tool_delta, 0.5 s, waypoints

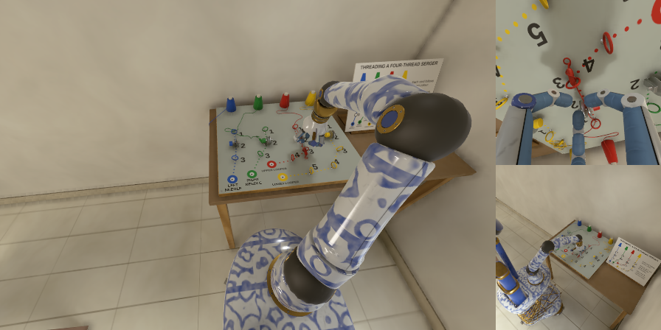R 248 531 554, -2 98 22, -70 -16 69, 21, tips 0 -18 133, 16 9 132, -16 9 133. Base. Head -6 51. Camera 1366, 0 78 62, 100 0 0

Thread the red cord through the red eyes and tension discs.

R520485500524513560501t500500500i500500500m500500500 B500500500 E501500
